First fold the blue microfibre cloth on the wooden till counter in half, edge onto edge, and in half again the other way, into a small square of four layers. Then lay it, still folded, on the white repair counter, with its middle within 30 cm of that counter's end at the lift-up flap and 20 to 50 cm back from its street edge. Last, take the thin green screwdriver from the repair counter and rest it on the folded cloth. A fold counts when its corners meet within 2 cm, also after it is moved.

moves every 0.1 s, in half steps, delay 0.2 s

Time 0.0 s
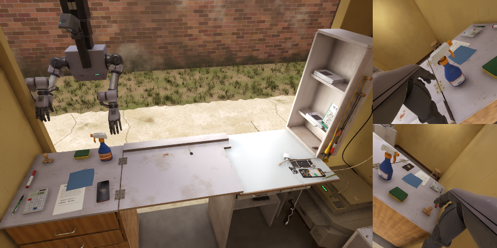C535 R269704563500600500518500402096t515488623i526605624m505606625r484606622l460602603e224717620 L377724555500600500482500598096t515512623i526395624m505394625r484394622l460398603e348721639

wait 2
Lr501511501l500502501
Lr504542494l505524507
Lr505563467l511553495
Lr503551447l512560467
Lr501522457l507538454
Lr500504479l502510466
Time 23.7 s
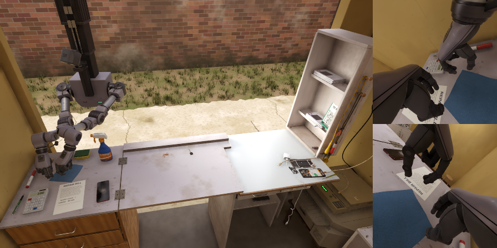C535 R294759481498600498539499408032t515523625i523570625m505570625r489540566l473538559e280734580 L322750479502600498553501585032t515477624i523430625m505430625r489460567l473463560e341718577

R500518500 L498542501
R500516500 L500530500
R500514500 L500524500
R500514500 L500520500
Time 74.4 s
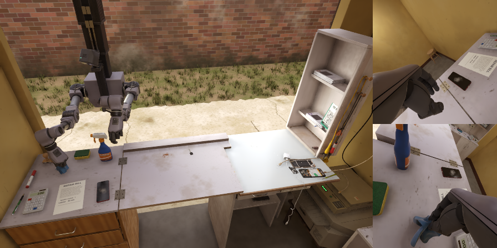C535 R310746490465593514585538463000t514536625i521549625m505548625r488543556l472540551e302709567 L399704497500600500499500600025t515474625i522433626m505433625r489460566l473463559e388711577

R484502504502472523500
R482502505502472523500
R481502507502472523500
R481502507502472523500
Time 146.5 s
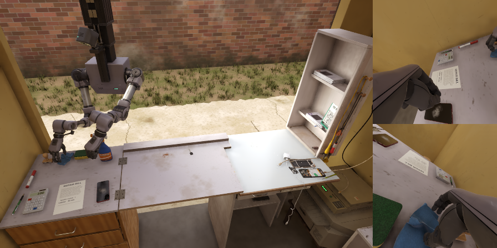C535 R290762521499600497490497401048t515515624i523578625m505579625r489540566l473538560e310746618 L370722482500600500569500573000t514457624i521448626m505449625r488459560l473461555e387705571

R499500510501504502500
R499500510501504502500t500503500m500497499
R499500510502504499500t499500500m500499500
R496500509502504499500t500503500i500498500m500498500
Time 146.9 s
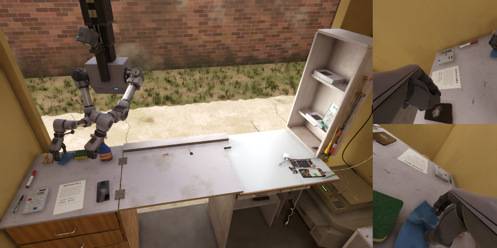C535 R290762523498600498487498401043t515517624i523576625m505576625r489540566l473538560e310746619 L370722482500600500569500573000t514457624i521448626m505449625r488459560l473461555e387705571

R496500509t500501500i500499500m500501500 Li500502499
R498500505500502500500i500501500m500501500
R501502502t500499500i500501500
R500506500
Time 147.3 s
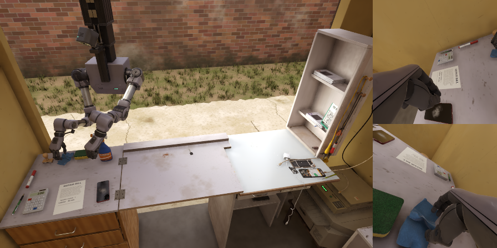C535 R289762525499600499485499401040t515519624i523574625m505575625r489540566l473538560e311747621 L370722482500600500569500573000t514457624i521448626m505449625r488459560l473461555e387705571

R500510500
R500512500
R500514500
R500514500
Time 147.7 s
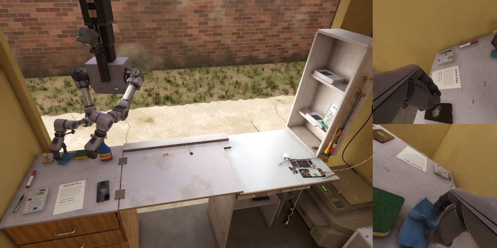C535 R289764525499600499485499401042t515518624i523575625m505575625r489540566l473538560e311747621 L370722482500600500569500573000t514457624i521447626m505449625r488459560l473461555e387705571

R500512500
hold
hold
R501504502
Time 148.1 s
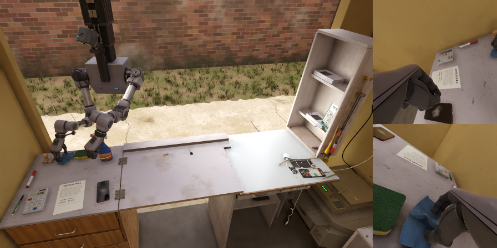C535 R289766525499600499485499401042t515518624i523575625m505575625r489540566l473538560e311747622 L370722482500600500569500573000t514457624i521447626m505449625r488459560l473461555e387705571

Rt500501500 Li500503499
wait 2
R501504497t500496500i500504500m500504500
R500504496t500493500i501506500m500507500
R501504493t500492500m500506500
R501504493t501493500
R501504493
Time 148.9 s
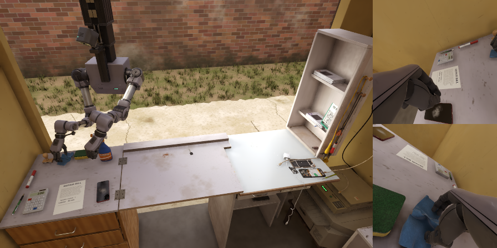C535 R289766525499600499485499401050t515515624i523580625m505580625r489540566l473538560e310747621 L370722482500600500569500573000t514457624i521447626m505449625r488459560l473461555e387705571

R500502496t501496500
R501502497500500500500
Rt501500500
Rt501501501
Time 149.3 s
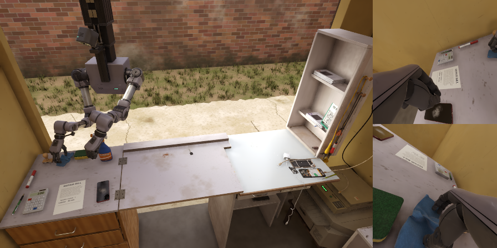C535 R289766523499600499485499401057t515509624i524581625m505582625r489540566l473538560e310747620 L370722482500600500569500573000t514457624i521447626m505449625r488459560l473461555e387705571

hold
Rt501502501
Rt500504500i500498500m500498500
Rt500507500i500497500m500497500r500500499l500500499
R501504497500500500500t500503500i500501501m500501500
R500504496t500494500i501510501m500510500r500500499
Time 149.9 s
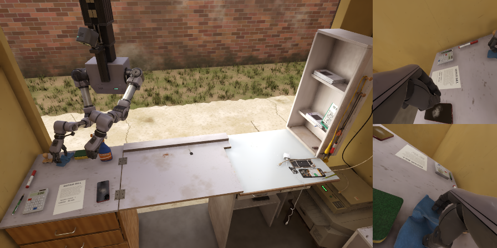C535 R289766523499600500485499401056t515509625i524580625m505581625r489540566l473538560e310746620 L370722482500600500569500573000t514457624i521447626m505449625r488459560l473461555e387705571

R499504494t500488500i501515500m500515500r500500501l500500501
R501504493t501488499i501513499l500500501
R501504493t501490499i501510499m500509500
R501502493t501493499i500503500m500506500
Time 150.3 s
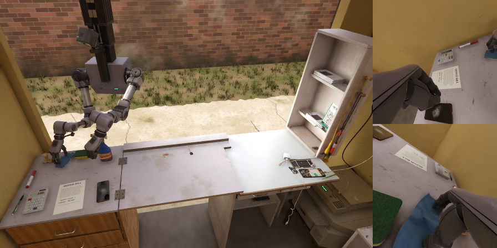C535 R289766522499600500485500401072t514504625i525591626m505591625r489540566l473538559e310746619 L370722482500600500569500573000t514457624i521447626m505449625r488459560l473461555e387705571

R499502494t500495499
R499502494t500498500i500498500m500503500
R499502494t500502500
R501502493t500503501
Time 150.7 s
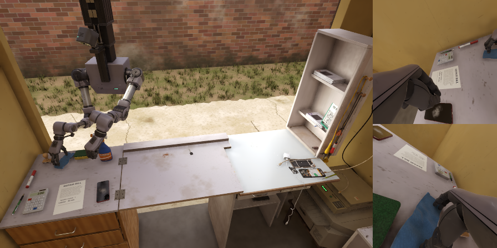C535 R289766520499600499485499401087t515495624i525596626m505597625r489540566l473538560e309746618 L370722482500600500569500573000t514457624i521447626m505449625r488459560l473461555e387705571

R501502493
R501502493t500502500m500500501
hold
Rt500502500i500499500 Lt501497499
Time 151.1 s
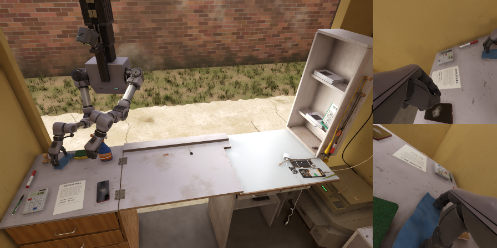C535 R289766519499600499485499401085t515497624i525595625m505598625r489540566l473538560e309745617 L370722482500600500569500573000t514457624i521447626m505449625r488459560l473461555e387705571

Rt500506501i500496500m500496500r500500499l500500499
R501502502t500508501i500495500m500495500r500500497l500500497
Rt500505501m500496500 Lt500497499
Rt500503500m500497500r500500497
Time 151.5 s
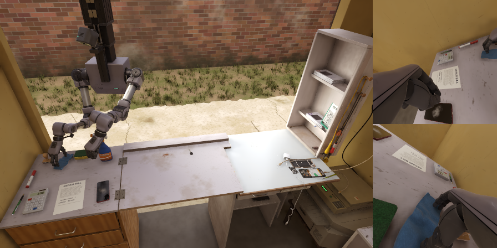C535 R289766519499600499485499401079t515500625i525593625m505596625r489540566l473538559e309745617 L370722482500600500569500573000t515457624i521447626m505449625r488459560l473461555e387705571

Ri500499500r500501498l500501498
R500502500t500501500
R501502497t500497500i500503501m500502500l500501500
R502502495t500490500i501509501m500508500r500499503l500499503
R503502494t500487499i501509500m500512500r500499504l500499504
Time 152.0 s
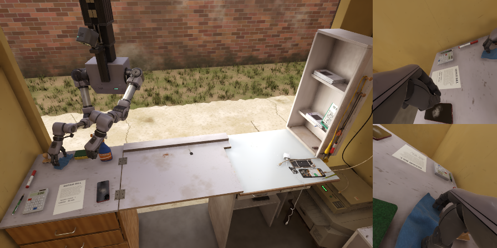C535 R289766518499600499485499401073t515503625i525591626m505592625r489541562l473539556e309745617 L370722482500600500569500573000t515457624i521447626m505449625r488459560l473461555e387705571

R503502494t500488498i501509499m500511500
R503502494t500492498m500507500
R502502492t500497499m500505500
R502502492t501500500i500501500
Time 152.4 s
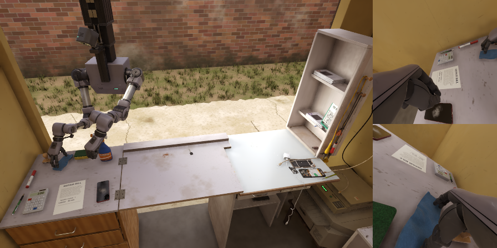C535 R290766517499600499485499401096t515489623i526603625m505605625r489540566l473538559e309745615 L370722482500600500569500573000t515457624i521447626m505449625r488459560l473461555e387705571

R501502493t500501501m500501500
R501502493500500500500
R502502492t500501500m500499500
Rm500499500
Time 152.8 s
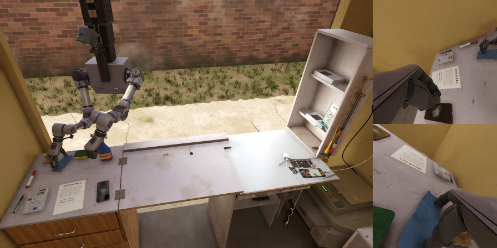C535 R290766515499600499485499401096t515488623i526604625m505607625r489540566l473538559e309744614 L370722482500600500569500573000t515457624i521447626m505449625r488459560l473461555e387705571

Rm500499500
Rm500498500
hold
Rm500498501
Rm500498501
R500500500
R500492500
R500482500
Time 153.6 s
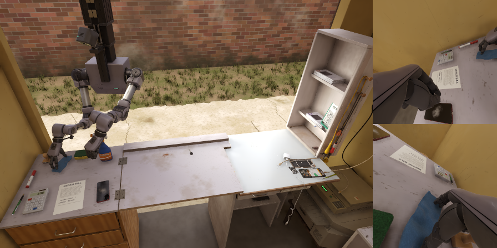C535 R290766515499600499485499401096t515490623i526604625m505605625r489540566l473538559e309744614 L370722482500600500569500573000t515457624i521447626m505449625r488459560l473461555e387705571

R500476500
R498474501500498500500t500504501i500497501m500499500
R497466504497492499500t500507501i499494500m500496499
R496458505497488499500t500510501i499491500m500492500
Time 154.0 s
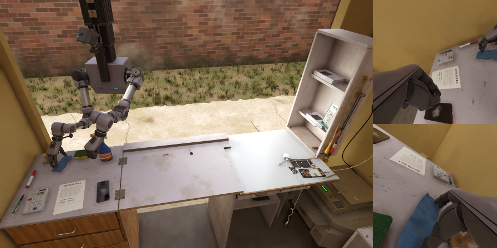C535 R290763515499600499485499401096t515490623i526604625m505604626r489540566l473538559e310743613 L370722482500600500569500573000t515457624i521447626m505449625r488459560l473461555e387705571

R495452507497484499500t500511501i499490500m500490500
R493450508497482499500t500508500i499491500m500489500
R494454510497482499500i500495500m500489500
R493458508497484499500t500501498i500496500m500495500
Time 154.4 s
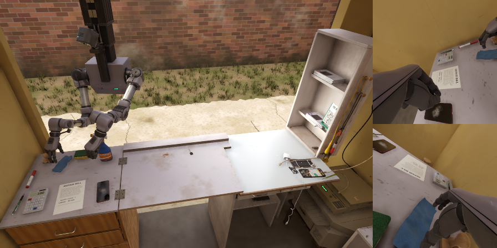C535 R289753516500600497496497400073t515504626i525591626m505593625r489540566l473538559e307743611 L370722482500600500569500573000t515457624i521447626m505449625r488459560l473461555e387705571

R496474505t500501499i500496500m500495500
R498490501t500505500i500496500
Rt500503500i500499500m500499500
Rt500509500i500497500m500496500r500500499l500500499
